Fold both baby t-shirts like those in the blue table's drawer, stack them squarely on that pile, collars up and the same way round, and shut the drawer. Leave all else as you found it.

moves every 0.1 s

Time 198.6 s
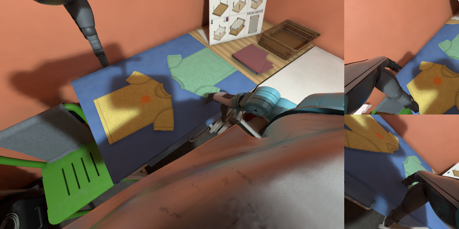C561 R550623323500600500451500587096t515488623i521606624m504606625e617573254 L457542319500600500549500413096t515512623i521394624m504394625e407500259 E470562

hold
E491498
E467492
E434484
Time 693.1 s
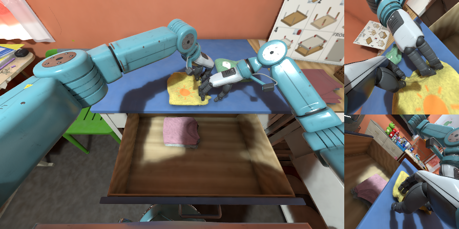C554 R538592336483599500402483505040t515519624i521574626m504574625e600572279 L529586359494598516407500464000t511455622i521445625m504443626e451540303 E500555

R499513500t500501500i500499500m500499500
R497506500t500503500i500499500
R496505500t500504500i500499500m500499500
R495506500t500508499i500496499m500498499
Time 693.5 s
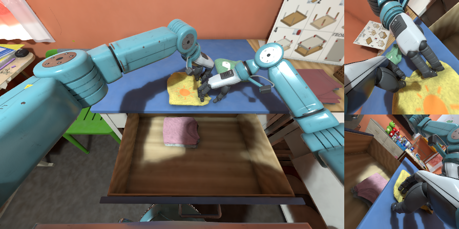C554 R538593337483599501401483505038t516519625i521572625m504572625e600572279 L529586359494598516407500464000t511455622i521445625m504443626e451540303 E500555

R495506500t500516497i500492498m500496499
R494506500t501526493i499487497m500493498
R494505500t502526493i499488497m500493498
R495503500500500501500t502521492i499487496m500492498
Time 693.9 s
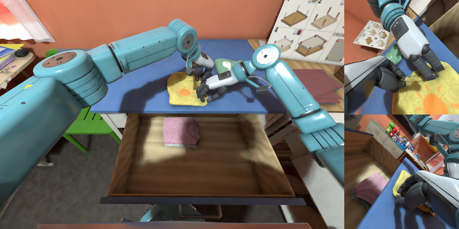C554 R536594337483599501402483505004t517543619i520559622m504565623e599573279 L529586359494598516407500464000t511455622i521445625m504443626e451540303 E500555

R496503500t502515495i500489497m500493499
R496503500t501508498i500492498
R496502500t501508497i500491497m500496500
R496503500t500506498i500492498
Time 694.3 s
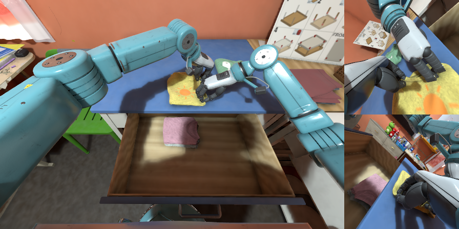C554 R534594337482598501402482505000t517545620i521558623m504559622e598573280 L529586359494598516407500464000t511455622i521445625m504443626e451540303 E500555

R496503500t500505499i500494499m500498501
R496503500t500502500i500496500
R497503500t500498502i500500501m500501502
Rt500497502i500501501m500502502
Rt500501501i500499500m500501502
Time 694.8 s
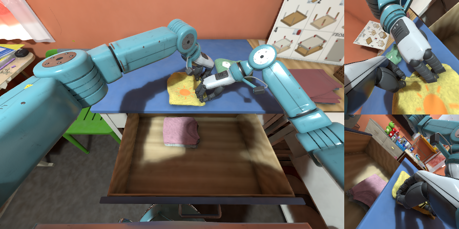C554 R533594337482598501402482505000t516544621i521555623m504556623e597573280 L529586359494598516407500464000t511455622i521445625m504443626e451540303 E500555

Rt501512495i499492497m500497500
Rt503522488i499485493m500493498
Rt503523488i499484493
hold
Ri500483492m501496498
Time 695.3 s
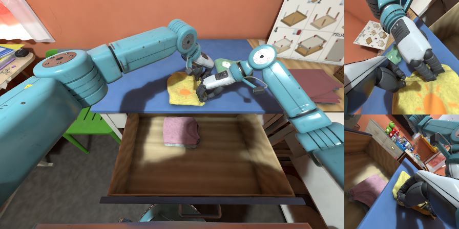C554 R533594337482598501402482505000t514548620i519554623m504551622e597574280 L529586359494598516407500464000t511455622i521445625m504443626e451540303 E500555

Rt505521489i501482492
hold
R498502499499500499500
R497495498499501496500t504521489m500495499
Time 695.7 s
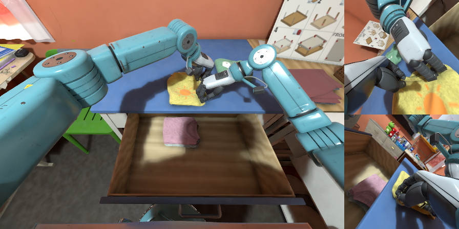C554 R533594337483598501402483505000t516549620i524553623m505551622e597573280 L529586359494598516407500464000t511455622i521445625m504443626e451540303 E500555

R496486497500502493500
R495480496500502491500i496483492m500495498
R496480496499502492500t503521489i496482492m500494497
R498488498i497481491
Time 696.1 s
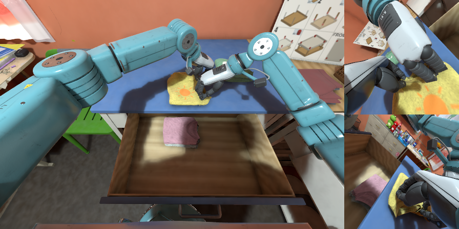C554 R532588336494600500401494508000t515550620i520555625m505551623e597569284 L529586359494598516407500464000t511455622i521445625m504443626e451540303 E500555

Rt504521488i499479490
R500500500500500500500t501494504i502496500m500500502
hold
Rt500494503i499495500m500500502
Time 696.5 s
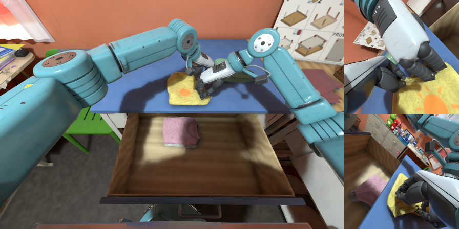C554 R532587335495600500400495508000t515546623i522555626m505551624e596568284 L529586359494598516407500464000t511455622i521445625m504443626e451540303 E500555

Rt501508497i499489496m500497499
Rt500502499i499494498m500499500
Rt500501500i499496498
R502499500500500501500t500499500i499497499m500501500 L500499500
R509496499501499506500t500496500i500500499m499504500 L499495501
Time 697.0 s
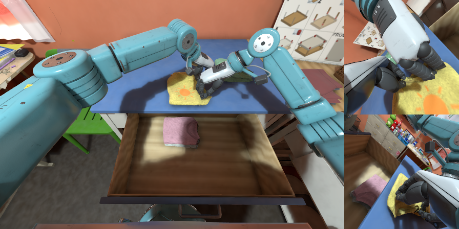C554 R532586335494600500401494508000t515545624i521554626m504550625e597568284 L529586359494598516407500464000t511455622i521445625m504443626e451540303 E500555

R516493499501499510500t500495500 L497490501500500499500
R520492499501499513500t500487501i500507500m500510501 L496488502501500499500
R519493499501499513500t500493501i500503501m500504501 L496488502
R517497500500499512500t500491500i500507500m500507500 L496487501500500499500
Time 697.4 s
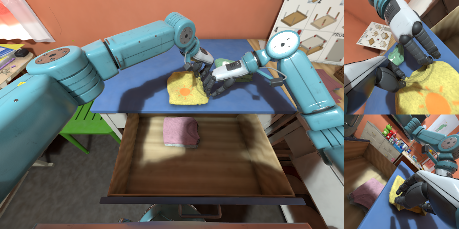C554 R538583335478597502403478506008t515536624i521559626m504558626e602570279 L528582360495598517407501464000t511455622i521445625m504443626e449538303 E500555

R514501501500499512500t500497500i500503500m500503500 L495485500
R511503502500499512500t500493500i500507499m500508499 L494484501500500499500
R510503502501499511500t500498501i500502500m500503500 L494484501
R510503501501499511500t500493500i500506500m500507500 L494484501500501499500
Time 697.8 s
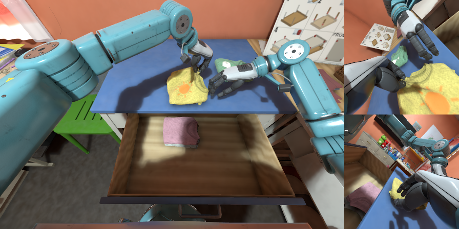C554 R543583336462592502408461505019t515530624i521564625m504564625e604574274 L526576360496598517407503464000t511455622i521445625m504443626e447536303 E500555

R510503501500499510500t500489500i500510500m500510500 L495485500
R506502501500500506500t501485500i500515500m500515500 L497491500
hold
R500500500
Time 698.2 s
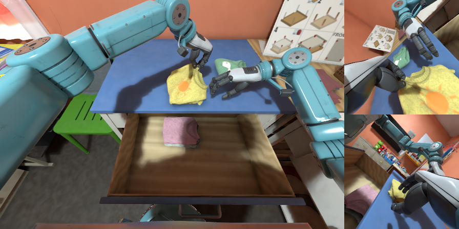C554 R545584336453588502412453504047t515516625i521578626m504578625e604576272 L524572360497598517407503464000t511455622i521445625m504443626e445534304 E500555

hold
Rt500501500i500499500m500498500
R497503501500500503500t500496500i500504500m500503500
R492507502500500508500t500495500i500505500m500504500
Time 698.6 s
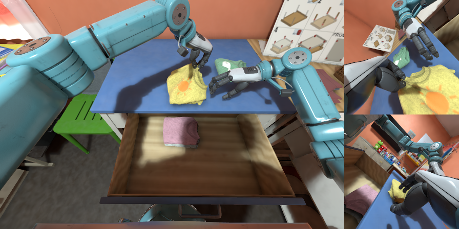C554 R545584336452588502412452504050t515514625i521580626m504580625e604576272 L524571360497598517407503464000t511455622i521445625m504443626e445534304 E500555

R489511503500500511500e492511497
R488511504500500512500
R486509503500500509500
R484505501
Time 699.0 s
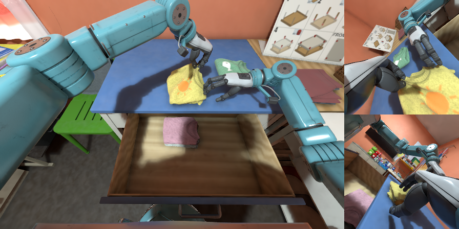C554 R539588337439579502421439504059t515510624i521584626m504583625e600581271 L524572360497598517407503464000t511455622i521445625m504443626e445534304 E500555

R482502501
R482501500
R482501500
R482501500
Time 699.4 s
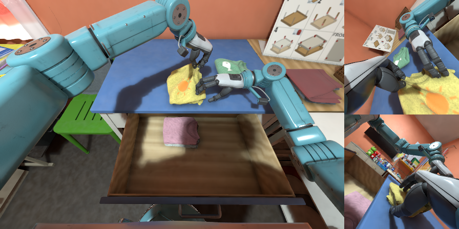C554 R533589338439579502421439504059t515510624i521584626m504583625e596583273 L524572360497598517407503464000t511455622i521445625m504443626e445534304 E500555

R486501501
hold
R499500500
Rt500501500
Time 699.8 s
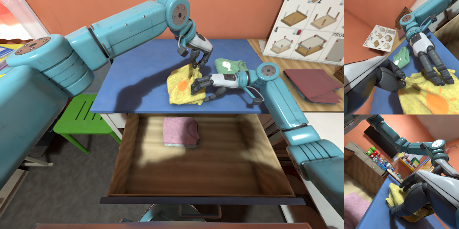C554 R528589338439579502421439504059t515510624i521584626m504583625e595583273 L524572360497598517407503464000t511455622i521445625m504443626e445534304 E500555

Rt500502500
Rt500514499i499492500m501496500
Rt501526496i499483498m501491499
Rt502532492i499478496m500488498
Rt502528491i500480495m500486497
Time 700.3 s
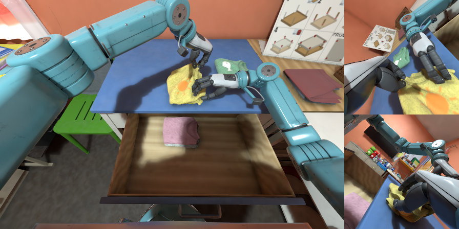C554 R528589338439579502421439504022t516534621i520568624m504575624e595583273 L524572360497598517407503464000t511455622i521445625m504443626e445534304 E500555

Rt501512497i500490498m500490499
R500501500t500501501i500497500m500493500
Rt498476508i500512504m500504503
hold
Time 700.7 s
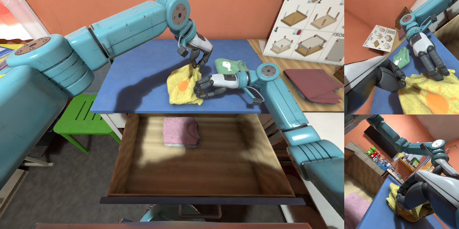C554 R529589338439579502421439504008t517540620i521561623m504566624e595583273 L524572360497598517407503464000t511455622i521445625m504443626e445534304 E500555

hold
hold
Rt500498500
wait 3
Rt500503500i500498500m500497500
Rt500506499i500497499m500497499
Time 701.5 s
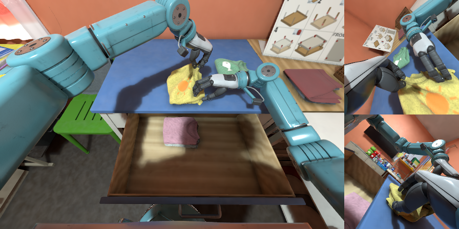C554 R528589338439579502421439504031t515524624i521570625m504570626e595583273 L524572360497598517407503464000t511455622i521445625m504443626e445534304 E500555

R499500500t501520495i500488497m500493498
R499500500501500500500t503530489i500481494m500490496
Rt503529488i500481494m500489497
Ri499487495m500492497
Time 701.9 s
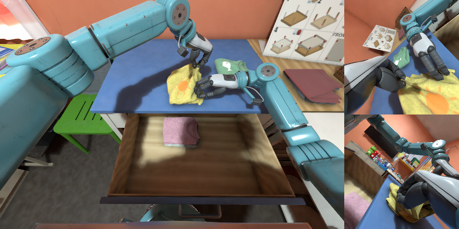C554 R528589338439579503421439503000t516548618i521556622m504559622e595583273 L524572360497598517407503464000t511455622i521445625m504443626e445534304 E500555

Rt502513495i499488496m500494499
R499499500t499485507i500505503m500503504
R498493499500500495500t499489507i501504503m500502504
R496487499499501489500t500493505i500501502m500500503
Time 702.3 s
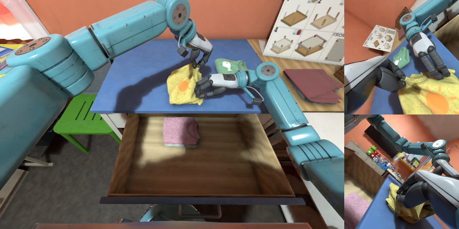C554 R528588338441580503420441503003t515540623i521559625m504558625e595583274 L524572360497599517407503464000t511455622i521445625m504443626e445534303 E500555

R495483498499501485500t500501502i500498501m500496501
R494483498499501485500t500504500i500496500m500495500
R496488499500500489500t500505500i500495500m500494500
Rt500505500i500495500m500494500
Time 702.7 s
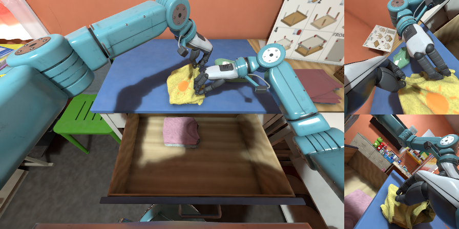C554 R527583337457590503410457505000t515542624i521556625m504553626e597576279 L524572360497598517407503464000t511455622i521445625m504443626e446534304 E500555

R500499500500500499500t500504500i500495500m500494500
Rt501511496i500492497m500496498
Rt500503499i500497499m500499499
Rt500501499m500500499
Rt500502499
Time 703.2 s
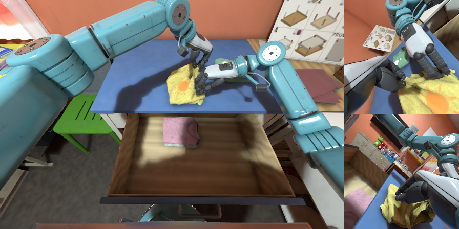C554 R526582337458591503409458505000t515543625i521553626m504550626e597576279 L524572360497598517407503464000t511455622i521445625m504443626e445534304 E500555

hold
Rt501504499i500497499m500499499
hold
hold
Ri499497499
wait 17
Rt500503498
hold
hold
R500499499500500499500t501504499 L499499500
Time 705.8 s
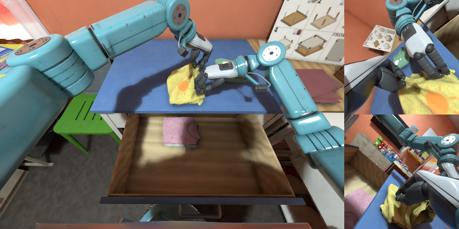C554 R526582337458591503409458505000t515543624i521553626m504550625e597576279 L524572360497598517407503464000t511455622i521445625m504443626e445534304 E500555

R503493496500500495500t501503499i500499499m500500499 L492493500500501499500
R507486493499501490500t501500500i500500499m500501500 L483486500501502498500
R508482490499501487500t500492500i500507500m500508500 L479482500501503498500
R507482490499501487500t500496500i500502500m500504500 L478482500501503498500
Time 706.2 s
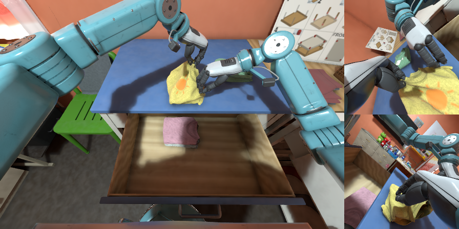C554 R529578334469595502405469506000t515541624i521555625m504553625e599571281 L519567360499598518406506467000t511455622i521445625m504443626e439533304 E500555

R503481490502500491500t500492500i500506500m500508500 L477485500501503497500
R497480490504500495500t500497500i500502500m500503500 L474487500501503497500
R494479490506500497500t500492500i500507500m500508500 L472489500500503497500
R494480491506500498500t500488500i500511500m500511500 L474490500500503497500
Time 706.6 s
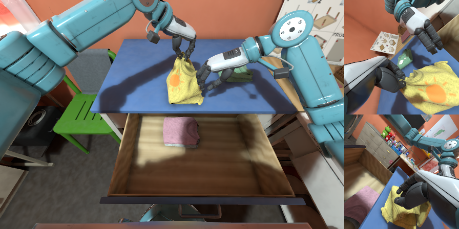C554 R529570330479597507403478506011t515534624i521560625m504560625e601566283 L509561361504598519405510471000t511455622i521445625m504443626e429533303 E500555

R496487494t500484500i500515500m500516500 L483494500
Rt500484500i500516500m500516500 L494497500
L500499500500500500500
hold
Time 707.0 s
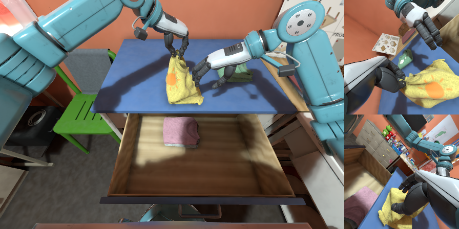C554 R528567329480597510402479505047t515516624i521578625m504578625e601565283 L504559360506598519405512472000t511455622i521445625m504443626e425534302 E500555

hold
hold
hold
hold
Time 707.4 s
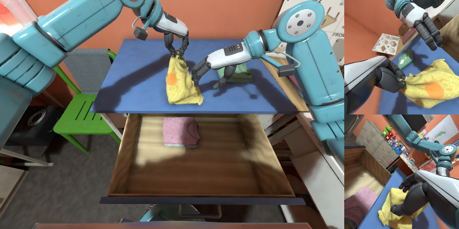C554 R528567329479597510402479505051t515514624i521580625m504580625e601565283 L504559360507598519405512472000t511455622i521445625m504443626e425534302 E500555

hold
hold
hold
hold
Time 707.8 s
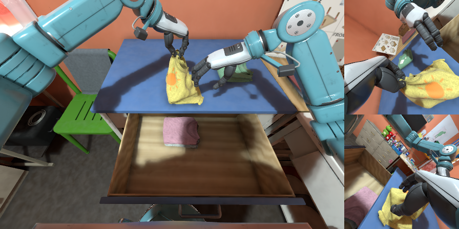C554 R528567329479597510402479505051t515514624i521580625m504580625e601565283 L505559360506598519405512472000t511455622i521445625m504443626e425534302 E500555

hold
hold
hold
hold
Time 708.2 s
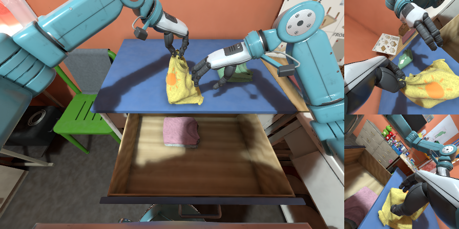C554 R528567329479597510402479505051t515514624i521580625m504580625e601565283 L505559360506598519405512472000t511455622i521445625m504443626e425534302 E500555

hold
R497500499500500499500t501501500 L486499497501501499500
R495500498500500498500i500499500m500499500 L473498493501502497500e469504492
R493499497500500497500t500501500 L465498491501502496500t506489496i499511496
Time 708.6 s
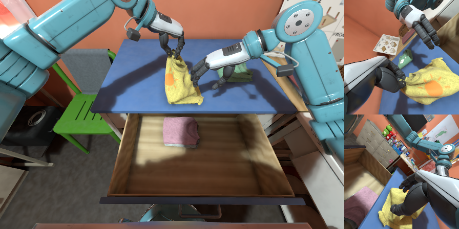C554 R527567329481598510402480505050t515514624i521580625m504580625e600565284 L499559359509597521405514474000t511455622i521445625m504443626e419535301 E500555

R493499497500500497500t500501500i500498500m500498500 L466499489501502496500t506490497i500510496
R491500497500500497500t500504500i500498500m500499500 L466505488501503496500t506489496i499511496
R489500497t500501500i500499500 L466510486501503495500t505490496
R487500497500500498500 L465514485501503495500t506487495i499513495m500508496
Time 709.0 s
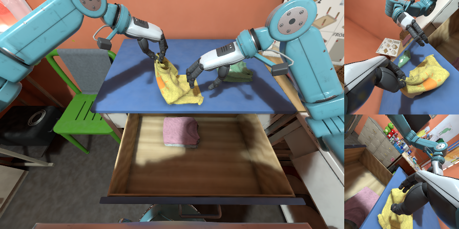C554 R524566327484598510401484505046t515517624i521578625m504578625e598564286 L485560354516596522405521477000t511456622i521445625m504443626e404540295 E500555

R488500497499500498500t499500500i500499500m500499500 L466515486501503495500t506490497i499510496m500507497
R488501498500500497500t500504500i500498500 L470518489501503494500t506488495i499511495
R488502499500501497500t500501500i500499500 L473522492501503494500t505489496e476516479
R487503500t500503500i500498500m500499500 L475525494501503494500i499511496e480515479
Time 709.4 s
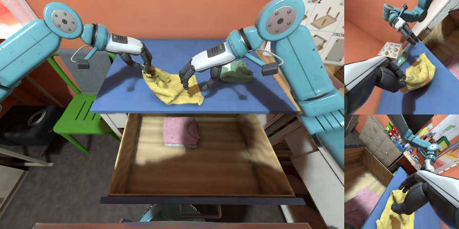C554 R519567327488599510401488505044t515518624i521576625m504577625e594563288 L473568350524594523406529482000t511456622i521446625m504443626e392547286 E500555

R487503500500500498500t500499500i500499500m500498500 L476524495501502495500
R485502500500500497500t500503500i500498500m501500500 L479524501501502495500
R483501500500500496500t500499500i500500501m500499500 L482525508500501496500
R481500501500500497500i500501500 L484525512500501497500
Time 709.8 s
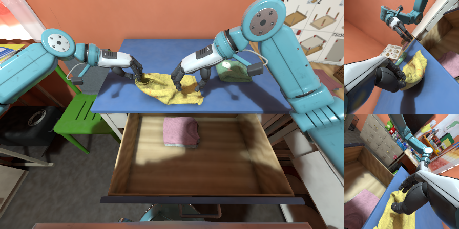C554 R513568327492599509400492505041t515519624i521575626m504576625e589562292 L464578350532592524408536485000t511456622i521446626m504444626e388554280 E500555

R482500501500501497500t500499500i500499500m500498500 L485524512501501497500
R484500500500501497500 L488520513m501507497
R486500500500500497500i500499500 L491516515
R488500500500500498500 L493513515
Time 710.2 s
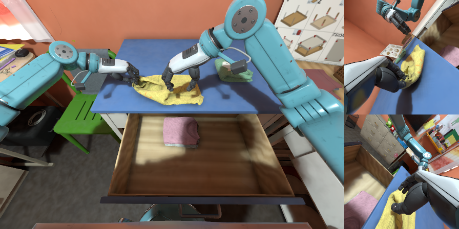C554 R506568327497600509400496506041t515518624i521574625m504575625e583560295 L459586356535591524409539486000t511456622i522446626m504444626e390559280 E500555

R488499500500500498500 L493513515500499499500
R488500500500500498500 L493513515
R488500500500500498500 L493512514
R493500500 L496507509501500500500
